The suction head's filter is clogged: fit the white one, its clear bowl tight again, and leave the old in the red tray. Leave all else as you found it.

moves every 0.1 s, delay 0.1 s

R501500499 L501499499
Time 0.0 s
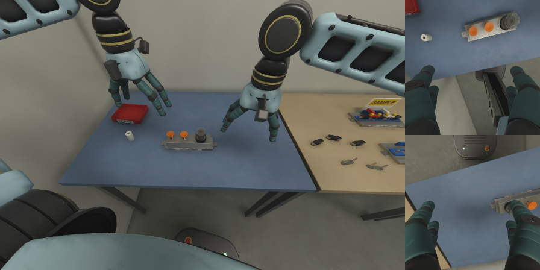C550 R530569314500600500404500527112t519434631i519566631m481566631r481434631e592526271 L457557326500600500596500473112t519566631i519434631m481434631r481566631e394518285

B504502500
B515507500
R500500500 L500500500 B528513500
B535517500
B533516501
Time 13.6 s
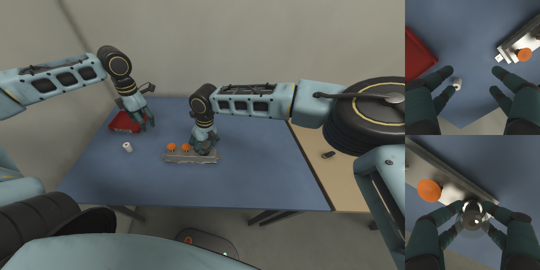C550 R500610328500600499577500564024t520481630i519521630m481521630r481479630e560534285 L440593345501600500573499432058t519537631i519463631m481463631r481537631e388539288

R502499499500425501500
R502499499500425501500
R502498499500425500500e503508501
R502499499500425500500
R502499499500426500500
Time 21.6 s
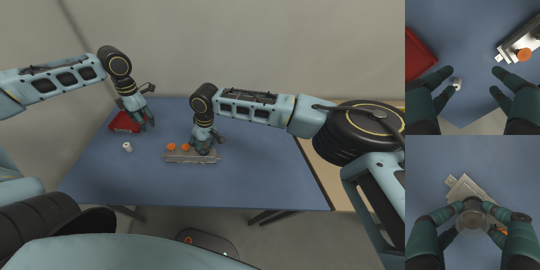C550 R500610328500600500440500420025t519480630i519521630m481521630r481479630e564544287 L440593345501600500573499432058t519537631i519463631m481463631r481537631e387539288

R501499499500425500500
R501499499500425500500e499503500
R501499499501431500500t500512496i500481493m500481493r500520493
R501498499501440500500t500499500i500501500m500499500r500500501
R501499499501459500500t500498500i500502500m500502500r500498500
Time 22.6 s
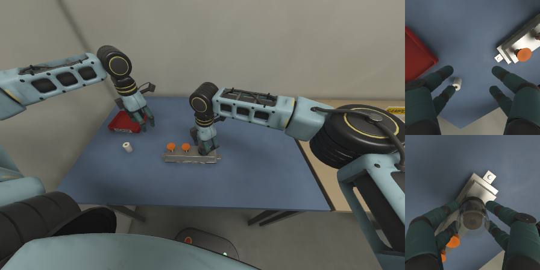C550 R500609328500600500547500412045t519469631i519530631m481531631r481469631e564546287 L439593345501600500573499432058t519537631i519463631m481463631r481537631e387539288

R501500498500564500500
R500499498500568500500e497495500
R501499499500570500500
R501499499500571500500
R501500499500571500500
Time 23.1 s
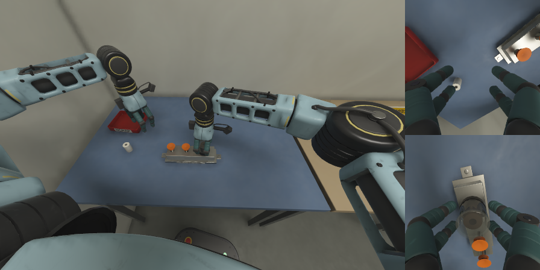C550 R500610328500600500459500409047t518468631i519532631m481532631r481468631e563544286 L439593345501600500573499432058t519537631i519463631m481463631r481537631e387539288

R501499499500571500500e497496500
R501499498500570500500
R500499498500570500500
R500499498500570500500t500505500i500495500m500495500r500505500e498494499
R501500499500570500500
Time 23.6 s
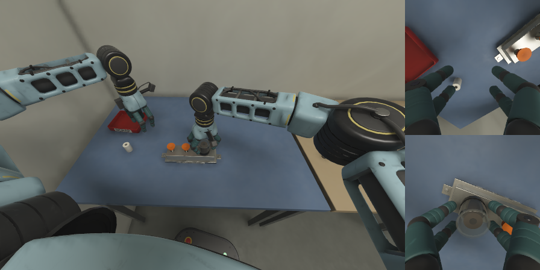C550 R500609328500600500403500475047t518468631i519532631m481532631r481468631e563543286 L439593345501600500573499432058t519537631i519463631m481463631r481537631e387539288

R501499499500565500500t500505500r500505500
R501500499500556500500t500505500i500496500m500495500r500505500e497494499
R501499499500541500500t500505500i500496500m500495500r500505500
R501499499500524500500t500505500i500496500r500505500
Rt500499500i500496500m500495500r500505500
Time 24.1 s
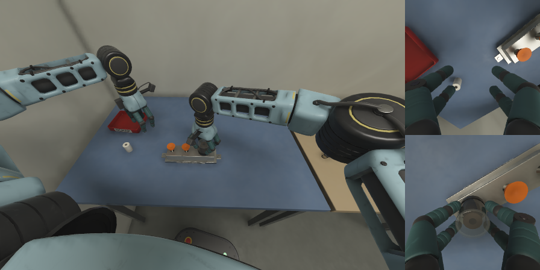C550 R500610328500600500418500557034t518476631i519526631m481525631r481475631e562541286 L439593345501600500573499432058t519537631i519463631m481463631r481537631e387539288

Rt500499500i500501500m500501500r500505500
Rt500505499i500494499m500494499r500506499
Rt500516495i500480493m500479493r500520493
R501500499501498500500t500521492i500471488m500471488r500528487
R501499499501487500500
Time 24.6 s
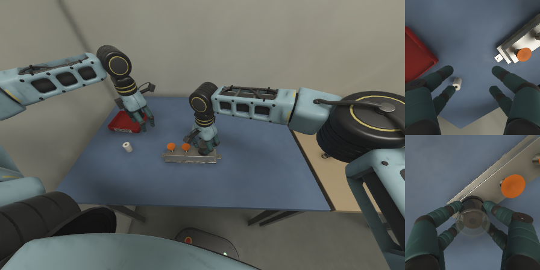C550 R500609328500600500423500564029t519478631i519523631m481523631r481479631e562540286 L439593345501600500573499432058t519537631i519463631m481463631r481537631e387539288

R501499499500473500500t500518493
R500499499500454500500
R500499499500441500500e500507501
R501499499500432500500t499520492i500469486m500470486r500529486
R501498498500428500500t499522491i500466483m500467483r500532483e499504501
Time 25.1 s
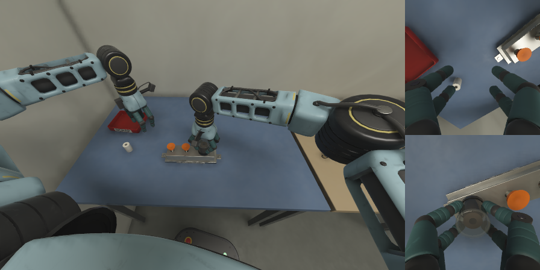C550 R500609328500600500402500518027t519479630i519522630m481522631r481480630e563542286 L439593345501600500573499432058t519537631i519463631m481463631r481537631e387539288

R501498498500427500500t499524489i500463480m500464480r500535480
R501498498500426500500
R501498498500426500500e499506501
R501498498500426500500
R501498498501427500500e500502500
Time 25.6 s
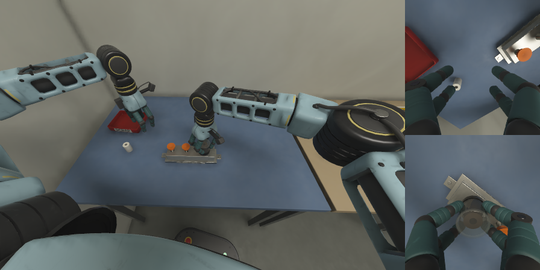C550 R500609328500600500427500432026t519480630i519522630m481521630r481481630e564544286 L440593344501600500573499432058t519537631i519463631m481463631r481537631e387539288

R501498498501427500500
R502498498501427500500
R502497498500428500500e500504500
R502496498500436500500
R502495498500448500500
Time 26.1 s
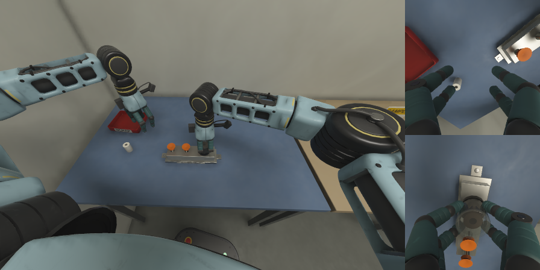C550 R500609328500600500530500405026t520480630i519522630m481521630r481480630e564546286 L440593344501600500573499432058t519537631i519463631m481463631r481537631e388539288

R502496498501467500500
R500498499500483500500
hold
Rt499518494i501471487m501471487r501528487
Rt499516495i501474489m501474489r501525489
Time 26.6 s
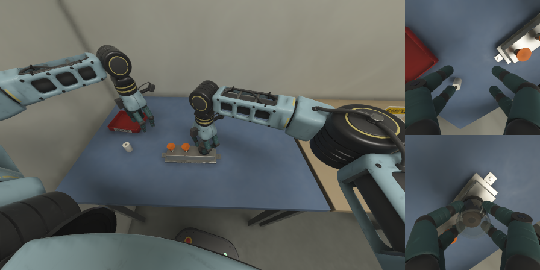C550 R500608328500600500563500423026t520480630i519522630m481521630r481481630e564547287 L439593345501600500573499432058t519537631i519463631m481463631r481537631e387539288

Ri501473489m501474489r501525489
R501495498501501500500i501473488m501474488r501525489 Lt500495500i500505500m500505500r500495500
R501486499501502500500
R500473499500504500500e497485499 L504500498t500495500i500505500m500505500r500495500
R500460499500506500500e496478498 L511500496t500495500i500505500m500505500r500495500
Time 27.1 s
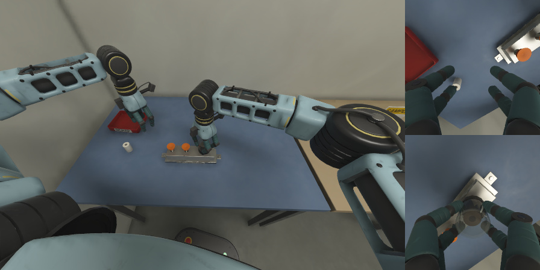C550 R499606328500600500563500422027t520479630i519522630m481521630r481480630e564545286 L439593345501600500573499432050t519533631i519467631m481467631r481533631e387539288

R507456496500508500500 L525502493i500506499m500506499r500494499
R518462493500508500500i501473488m501474489r501525489 L542503490t500484496i500524493m500524493r500476493
R537474489500509500500t499518493i501471487m501472487r501527487 L556505487t500494499i500509498m500509498r500491498
R556486484500509500500t499521492i501468485m501469485r501530485 L566506485t500503501i500496501m500496501r500504501
R570493480500509500500t499523490i501465481m501466482r501534482e564496479 L570507483
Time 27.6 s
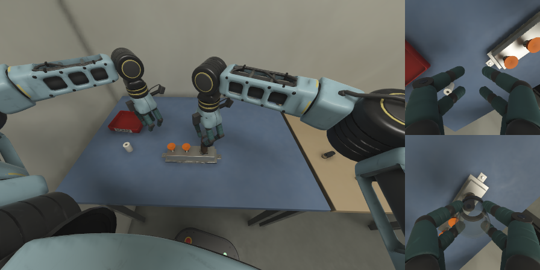C550 R504592327500600500555500416027t520479630i519522630m481521630r481480630e569538285 L451594342500600500573500432022t519520629i519483628m481483628r481517628e393536293

R577498477499509500500t498524489i501463479m501464480r501535480e567497472 L572507483t500505501
R578499476499509500500i501463480m501464480r501535481 L572507482
R577500476499509500500i501464480m501464480r501535480 L572507483e555485528
R568500479499508499500t499523490i501464480m501464480r501535481 L570507483
R554500483499506499500i501464480m501464480r501535481 L568507484
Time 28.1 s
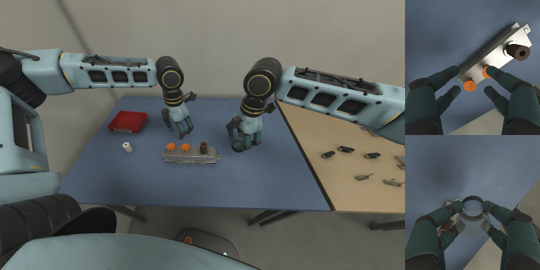C550 R536591318499600501543501410026t519480630i519522630m481521630r481480630e600538270 L481597336500600499573500432040t519528631i519472631m481472631r481528631e415528308

R536500489499504499500i501464480m501464480r501535481 L559506486
Ri501464480m501464480r501535481 L545505489
R507500497t498521492i502467483m502467483r502532484 L529502493
Rt498516494i502474488m502474488r502525489 L514501496
Ri502474489m502474489r502525489
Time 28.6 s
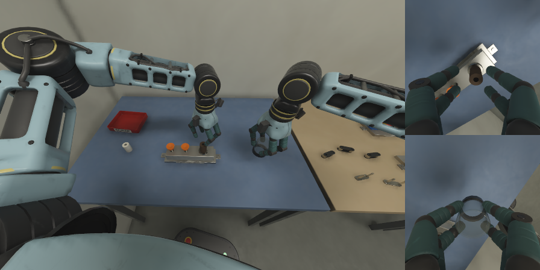C550 R547591315500600500538500408026t519479630i519522630m481521630r481480630e605539265 L501599331500600499573500432040t519528631i519472631m481472631r481528631e429527313

Ri502473488m502474488r502525489
Ri502473488m502474488r502525489
Rt499517494i502473488m502474488r502525489
Ri502473488m502474488r502525489
Ri502473488m502474488r502525489
R499499499i502473488m502474488r502525489
R498499500i502473488m502474488r502525489 L498500499
Ri502473488m502474488r502525489
Ri502473488m502474488r502525489
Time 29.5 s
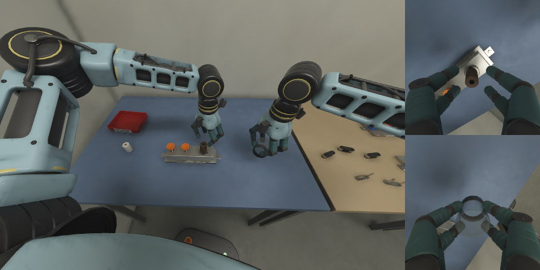C550 R547591315500600500538500408027t519479630i519522630m481521630r481480630e605539265 L502600331500600500573499432040t519528631i519472631m481472631r481528631e429527313

Ri502473488m502474488r502525489
Ri502473488m502474488r502525489 L500499499
Ri502473488m502474488r502525489
Ri502473488m502474488r502525489 L500501499
Ri502473488m502474488r502525489 L500509499
Ri502473488m502474488r502525489 L500518499t500494500i500506500m500506500r500495500e505505503
Ri502473488m502474488r502525489 L500525499t500498500i500502500m500502500r500498500
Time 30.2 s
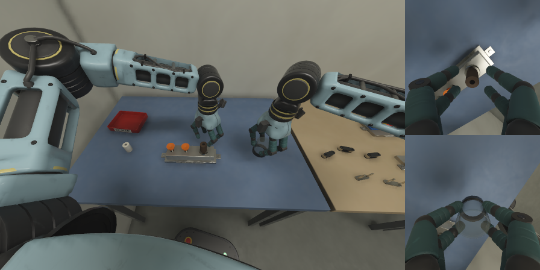C550 R547591315500600500538500408027t519479630i519522630m481521630r481480630e605539265 L502600331500600500573499432040t519528631i519472631m481472631r481528631e429528313

R500500499i502473488m502474488r502525489 L500526499t500495499i500508499m500508499r500492499
Ri502473488m502474488r502525489 L500519499t500495500i500504500m500504500r500496500
Ri502473488m502474488r502525489 L499511499i500504500m500504500r500496500
Ri502473488m502474488r502525489 Lt500496501i500504501m500504501r500496501
Ri502473488m502474488r502525489 Lt500499500i500502500m500502500r500498500
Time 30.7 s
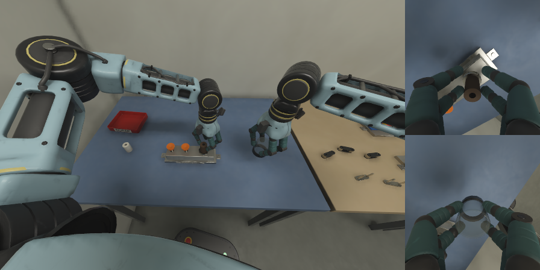C550 R547591315500600500538500408027t519479630i519522630m481521630r481480630e605539265 L502609331500600500573499432025t519520631i519479631m481479631r481521631e431531314

Ri502473488m502474488r502525489 Lt500496499i500507498m500508498r500492498
Ri502473488m502474488r502525489 Lt500492497i500512495m500514495r500486495
Ri502473488m502474488r502525489 Lt500492496i500513494m500515494r500485494
Ri502473488m502474488r502525489 Li500509497
Ri502473488m502474488r502525489 L500499499t500505503i500492504m500501501r500499501
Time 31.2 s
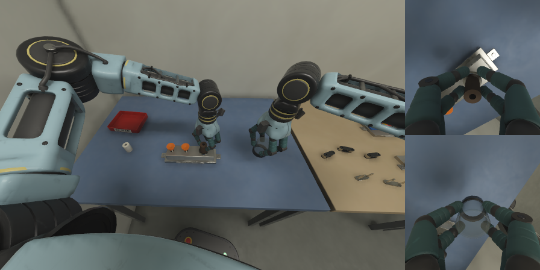C550 R547591315500600500538500408027t519479630i519522630m481521630r481480630e605539265 L502609331500600500573499432004t519512628i519492626m481481630r481519630e431531314

Ri502473488m502474488r502525489 L500496499r500498501
Ri502473488m502474488r502525489 L500488499m500502501
Ri502473488m502473488r502525489 L500478499m500503500
Ri502473488m502473488r502525489 L499465499t500501500m500504499
Ri502473488m502474488r502525489 L495459501r500496499
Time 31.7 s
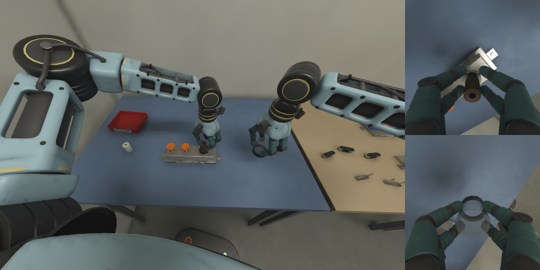C550 R547591315500600500538500408027t519479630i519522630m481521630r481480630e605539265 L502605331500600500573499432018t519517631i519483631m481480632r481520632e430529313

Ri502473488m502474488r502525489 L484461506m500505499e485486491
Ri502473488m502473488r502525489 L469472512r500495499
Ri502473488m502473488r502525489 L451486521m500505498
Ri502473488m502473488r502525489 L437497527m500505498r500494498
Ri502473488m502474488r502525489 L429504530m500506498e452513484
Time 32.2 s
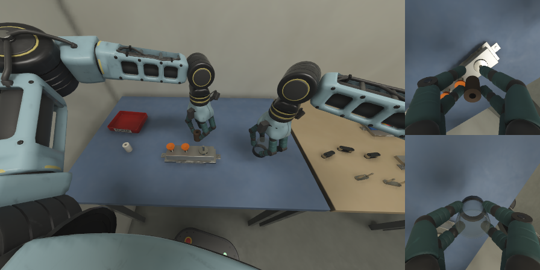C550 R547591315500600500538500408027t519479630i519522630m481521630r481480630e605539265 L494593335501600500573499432019t519518631i519483631m481480632r481520632e422526310

Ri502473488m502473488r502525489 L426507531m500506498e455514482
Ri502473488m502473488r502525489 L426507531r500494498e459515481
Ri502473488m502473488r502525489 L425507531m500507498e464515481
Ri502473488m502473488r502525489 L425508531r500493498
Ri502473488m502473488r502525489 L425508532
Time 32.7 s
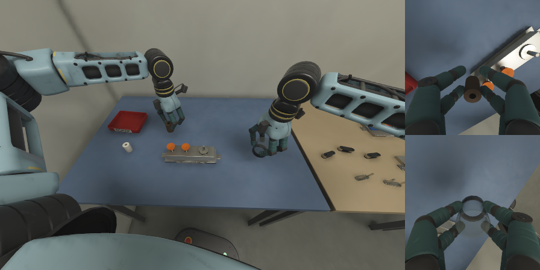C550 R547591315500600500538500408027t519479630i519522630m481521630r481480630e605539265 L465595348501600499573498432019t519518631i519482631m481480632r481520632e403532303

Rt499516495i502473488m502473488r502525489 L425508532
Ri502473488m502473488r502525489 L425508532m500508497r500492497
Ri502473488m502474488r502525489 L425508531
Rt499517494i502473488m502474488r502525489 L426507532
Ri502473488m502474488r503525489 L426507532r500492497
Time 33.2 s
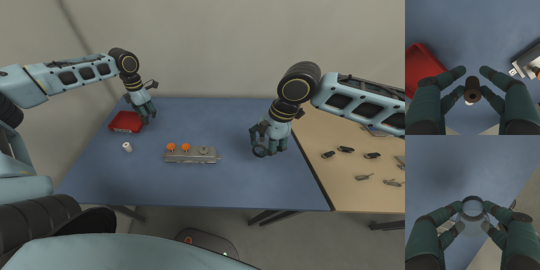C550 R547591315500600500538500408027t519478630i519522630m481521630r481480630e605539265 L432599363502600499573498432019t519518631i519482631m481481631r481519631e393539296

Ri502473488m502474488r503525489 L428510531m500509497r500491497
Ri502473488m503474488r503525489 L433517528
Ri503473488m503474488r503525489 L445523523
Ri503473488m503474488r503525489 L463526515
Ri503473488m503474488r503525489 L480523508
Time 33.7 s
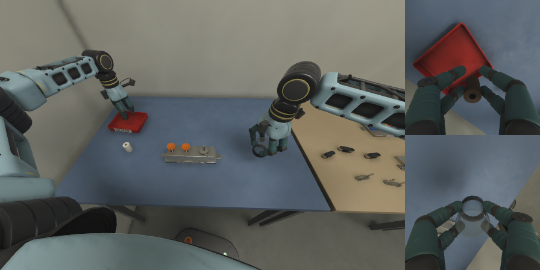C550 R547591315500600500538500408027t519478630i519522630m481521630r481480630e606539265 L405605374502600499573498432019t519518631i519482631m481481631r481519631e395544299

Ri503473488m503474488r503525489 L492514503m500510497r500490497
Ri503473488m503474488r503525489
Ri503473488m503474488r503525489 L500501499
Ri503473488m503474488r503525489
Ri503473488m503474488r503525489 Lm500511497r500489497
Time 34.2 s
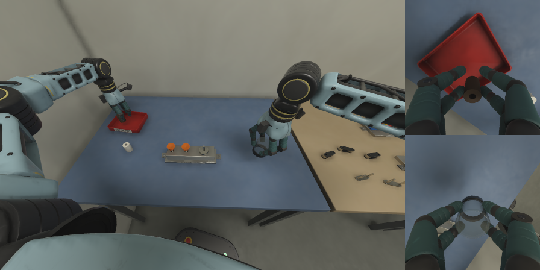C550 R547591315500600500538500408027t519478630i519522630m481521630r481480630e606539265 L401611376501600500573499432019t519518631i519482631m481481631r481519631e396545300

Ri503473488m503474488r503525489
Ri503473488m503474488r503525489
Ri503473488m503474488r503525489
Ri503473488m503474488r503525489 L502498498m500512497
Ri503473488m503474488r503525489 Lr500488497
Ri503473488m503474488r503525489
Ri503473488m503474488r503525489
Ri503473488m503474488r503525489 Lm500512496
Ri503473488m503474488r503525489
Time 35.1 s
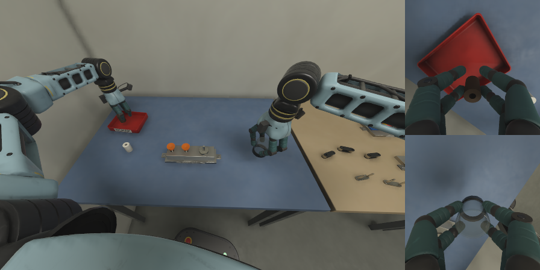C550 R547591315500600500538500408027t519478630i519522630m481521630r481480630e606539265 L401610376501600500573499432019t519518631i519482631m481481632r481519632e396545300

Ri503473488m503474488r503525489 Lr500487496
Ri503473488m503474488r503525489 L501504499
Ri503473488m503474488r503525489 L501511499m500513495
Ri503473488m503474488r503525489 L501520498r500487495
Ri503473488m503474488r503525489 L501526498
Ri503473488m503474488r503525489 L501525498m500513495
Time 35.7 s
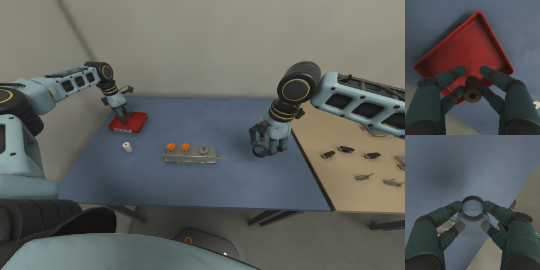C550 R547591315500600500538500408027t519478630i519522630m481521630r481480630e606539265 L401616376501600500573499432019t519518631i519482631m481481631r481519632e396547300

Ri503473488m503474488r503525489 L501519499t500503500i500496500m500510495r500490495
Ri503473488m503474488r503525489 L501510499t500508500i500492500m500505496r500495496
Ri503473488m503474488r503525489 Lt500507500m500504497r500496497
Ri503473488m503474488r503525489 Lm500503497r500497497
Ri503473487m503474488r503525489 Lm500502498r500498498
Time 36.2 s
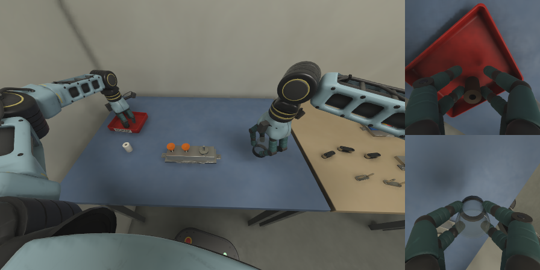C550 R547591315500600500538500408027t519478630i519522630m481521630r481480630e606539265 L402621376501600500573499432033t519525631i519476631m481480630r481520630e397549301

Ri503473487m503474488r503525489 Lm500501499r500499499
Ri503473488m503474488r503525489 Lt500503500i500497500m500498500r500503500
Ri503473488m503474488r503525489 L501491498m500496501r500504501
Ri503473488m503474488r503525489 L501482498t500502500m500495501r500505501e501491501
Ri503473488m503474488r503525489 L502469496m500494502r500505502
Ri503473488m503474488r503525489 L503461492r500504502
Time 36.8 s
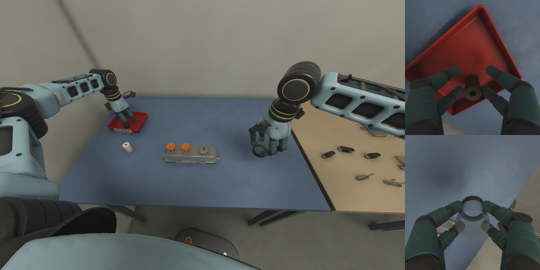C550 R547591315500600500538500408027t519478630i519522630m481521630r481480630e606539265 L402619376501600500573499432039t519528631i519472631m481477630r481523630e396548300

Ri503473488m503474488r503525489 L507465477m500497501r500503501
Ri503473488m503474488r503525489 L513477458t500496500i500504500m500503500r500497500
Ri503473488m503474488r503525489 L518491439t500494500i500505500m500505500r500495500
Ri503473488m503474488r503525489 L522500427i500505500r500495500
Ri503473488m503474488r503525489 L524505425t500498500m500502500r500498500
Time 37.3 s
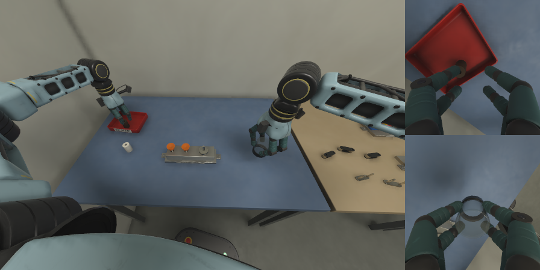C550 R547591315500600500538500408027t519478630i519522630m481521630r481480630e605539265 L406608362500600500573500432032t519524631i519476631m481476631r481524631e384547286

Ri503473488m503474488r503525489 L524507428t500495498i500508498m500507498r500492498
Ri503473488m503474488r503525489 L519509443t500498499i500502499m500502499r500497499
Ri503473488m503474488r503525489 L513510460t500494498i500507498m500507498r500492498
Ri503473488m503474488r503525489 L507509478t500501501i500498501m500498501r500502501
Ri503473488m503474488r503525489
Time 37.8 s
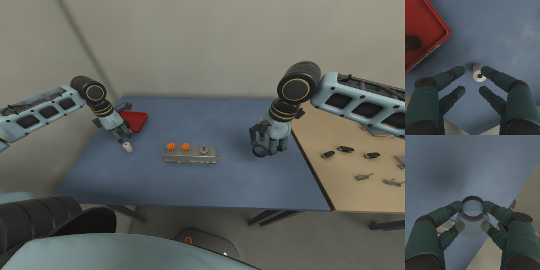C550 R547591315500600500538500408027t519478630i519522630m481521630r481480630e605539265 L413612339500600501573500432020t519518630i519482630m481482629r481517630e377554271

Ri503473488m503474488r503525489
Ri503473488m503474488r503525489
Ri503473488m503474488r503525489 L501499498
Ri503473488m503474488r503525489
Ri503473488m503474488r503525489 L501501498
Ri503473488m503474488r503525489 L500506497
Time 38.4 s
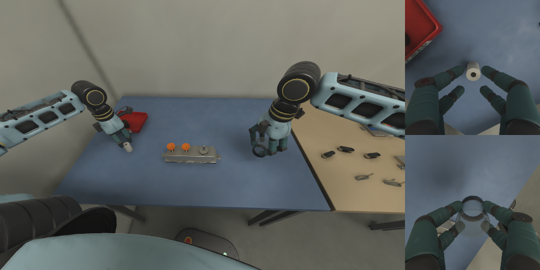C550 R547591315500600500538500408027t519478630i519522630m481521630r481480630e606539265 L414613338501600500573499432025t519521631i519479631m481479631r481520631e377555270

Ri503473488m503474488r503525489 L500512496t500495500i500505500m500504500r500495500
Ri503473488m503474488r503525489 L500520496
Ri503473488m503474488r503525489 L501524497t500495500i500505500m500504500r500495500
Ri503473488m503474488r503525489 L501523498t500495500i500505500m500504500r500495500
Ri503473488m503474488r503525489 L501518499t500495500i500505500m500504500r500495500
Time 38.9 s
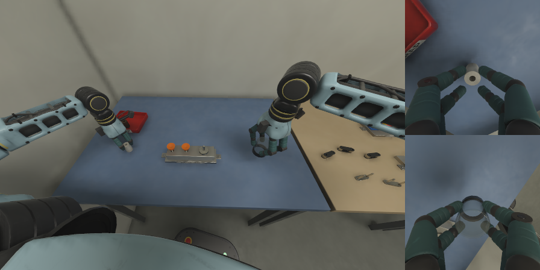C550 R547591315500600500538500408027t519478630i519522630m481521630r481480630e606539265 L414618337501600499573499432016t519516631i519483631m481482631r481516631e377555270

Ri503473488m503474488r503525489 Lt500495500i500505500m500504500r500495500
Ri503473488m503474488r503525489 Lt500495500i500505500m500504500r500495500
Ri503473488m503474488r503525489 Lt500495500i500505500m500504500r500495500
Ri503473487m503474488r503525489 Lt500495500i500505500m500504500r500495500
Ri503473487m503474488r503525489 Lt500496500i500506500m500504500r500495500
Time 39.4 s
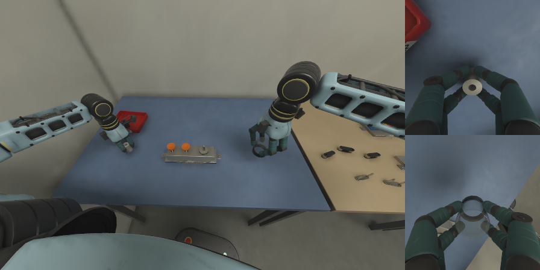C550 R547591315500600500538500408027t519478630i519522630m481521630r481480630e606539265 L414623337501600500573499432001t519508631i519490631m481488631r481509631e377555271

Ri503473488m503474488r503525489 Lm500502501
Ri503473488m503474488r503525489 Lt500496498i500507497m500506498r500493497
Ri503473488m503474488r503525489 Lt500491495i500514492m500512494r500487493
Ri503473488m503474488r503525489 L501492499t500487493i500519488m500518490r500482489
Ri503473488m503474488r503525489 L501483499t500486493i500520489m500518491r500482490
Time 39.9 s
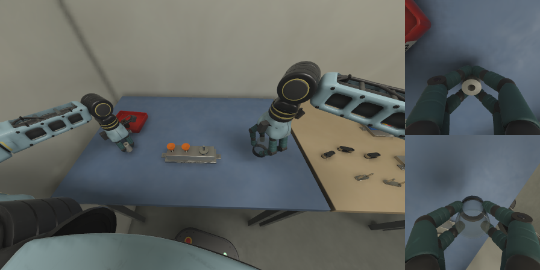C550 R547591315500600500538500408027t519478630i519522630m481521630r481480630e605539265 L414623337501600500573499432000t519505631i519493631m481492630r481504630e377555271

Ri503473487m503474488r503525489 L501465499t500489495
Ri503473487m503474488r503525489 L501449499m500514493
Ri503473488m503474488r504525489 L509440498
Ri503473488m503474488r504525489 L521441496
Ri503473488m503474488r504525489 L540453494
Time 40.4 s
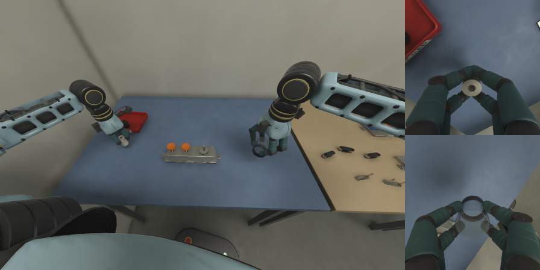C550 R547591315500600500538500408027t519478630i519522630m481521630r481480630e606539265 L415607337501600500573499432000t520502630i519496630m481495629r481501629e377554270

Ri503473487m503474488r504525489 L559468493
Ri503473487m504474488r504525489 L573482491
Ri503473488m504474488r504525489 L580491490e524474545
Ri503473488m504474488r504525489 L583496489e531470548
Ri504473488m504474488r504525489 L584498489
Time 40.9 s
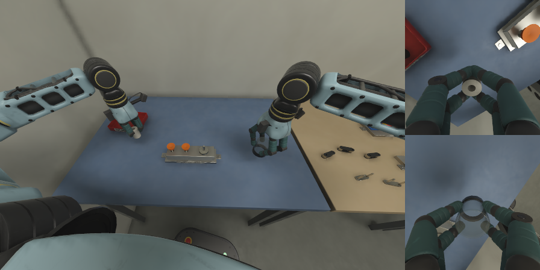C550 R547591315500600500538500408027t519478630i519522630m481521630r481480630e605539265 L437596335500600500573500432000t520502630i519496630m481495629r481501629e382548282

Ri504473487m504474488r504525489 L584499489
Ri504473487m504474488r504525489 L584500489
Ri504473487m504474488r504525489 L584501489
Ri504473488m504474488r504525489 L584500489e566481542
Ri504473488m504474488r504525489 L581503489e568485536
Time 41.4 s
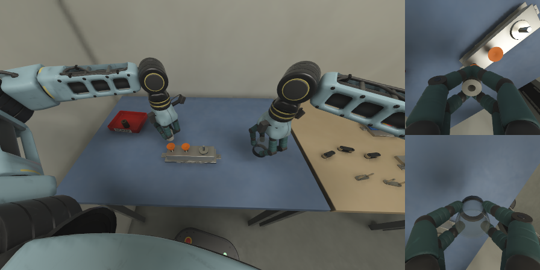C550 R547591315500600500538500408027t519478630i519522630m481521630r481480630e605539265 L473596331499600500573500432000t520502630i519496630m481495629r481501629e405535305

Ri504473488m504474488r504525489 L576505490e566489529
Ri504473487m504474488r504525489 L558512491
Ri504473487m504474488r504525489 L538517494
Ri504473488m504474488r504525489 L518515496
Ri504473488m504474488r504525489
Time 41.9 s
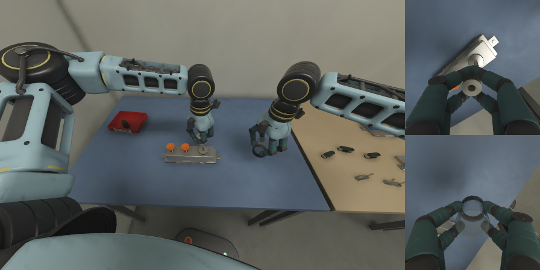C550 R547591315500600500538500408027t519478630i519522630m481521630r481480630e605539265 L498600328499600499573500432000t520502630i519496630m481495629r481501629e424533314

Ri504473487m504474488r504525489
Ri504473487m504474488r504525489 L500501499
Ri504473487m504474488r504525489
Ri504473488m504474488r504525489
Ri504473488m504474488r504525489
Ri504473487m504474488r504525489
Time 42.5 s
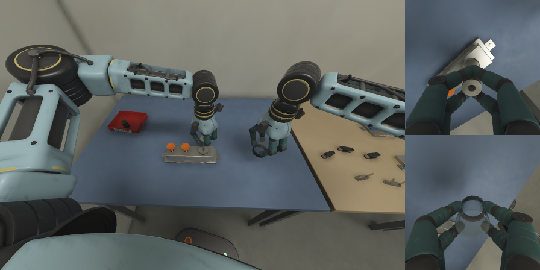C550 R547591315500600500538500408027t519478630i519522630m481521630r481480630e605539265 L499601328500600500573499432000t520502630i519496630m481495629r481501629e425533314

Ri504473487m504474488r504525489 L499500500
Ri504473487m504474488r504525489
Ri504473488m504474488r504525489
Ri504473488m504474488r504525489 L499500499
Ri504473487m504474488r504525489
Ri504473487m504474488r504525489
Ri504473487m504474488r504525489
Ri504473487m504474488r504525489 L499500499
Ri504473487m504474488r504525489 L499502499
Ri504473488m504474488r504525489 L499504499
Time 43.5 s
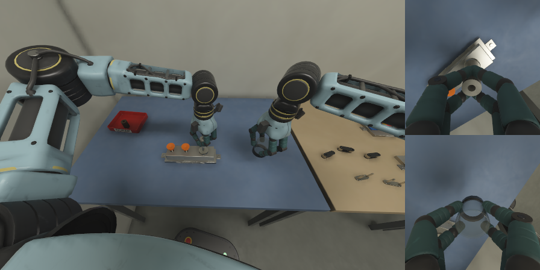C550 R547591315500600500538500408027t519478630i519522630m481521630r481480630e605539265 L499602328500600500573499432000t520502630i519496630m481495629r481501629e424534314

Ri504473488m504474488r504525489 L499506499
Ri504473487m504474488r504525489 L500507499
Ri504473487m504474488r504525489 L500507499
Ri504473487m504474488r504525489 L500507499
Ri504473487m504474488r504525489 L500507499
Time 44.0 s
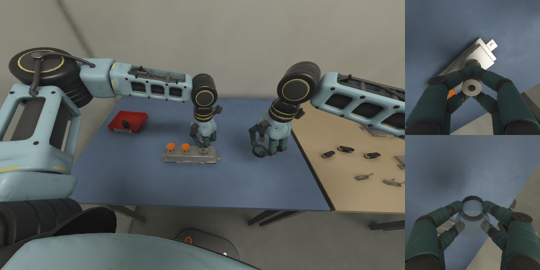C550 R547591315500600500538500408027t519478630i519522630m481521630r481480630e605539265 L499604328500600500573499432000t520502630i519496630m481495629r481501629e425535314

Ri504473487m504474488r504525489 L499507499
Ri504473487m504474488r504525489 L499507498
Ri504473487m504474488r504525489 L499507498
Ri504473487m504474488r504525489 L500507498
Ri504473487m504474488r504525489 L500507499
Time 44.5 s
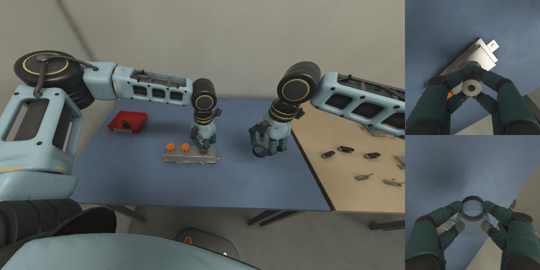C550 R547591315500600500538500408027t519478630i519522630m481521630r481480630e605539265 L499607328501600500573499432000t520502630i519496630m481495629r481501629e425536315

Ri504473487m504474488r504525489 L500507499
Ri504473487m504474488r504525489 L499507499
Ri504473487m504474488r504525489 L499507499
Ri504473487m504474488r504525489 L499507498
Ri504473487m504474488r504525489 L500507498
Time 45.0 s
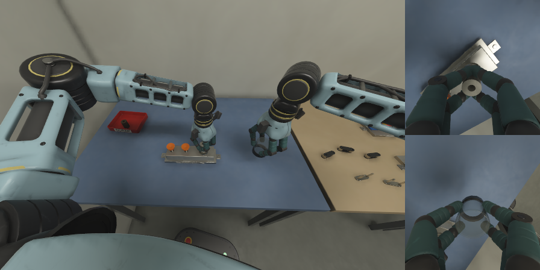C550 R547591315500600500538500408027t519478630i519522630m481521630r481480630e605539265 L499611328500600500573499432000t520502630i519496630m481495629r481501629e425538315

Ri504473487m504474488r504525489 L499507499
Ri504473487m504474488r504525489 L499499499
Ri504473487m504474488r504525489
Ri504473487m504474488r504525489
Ri504473487m504474488r504525489
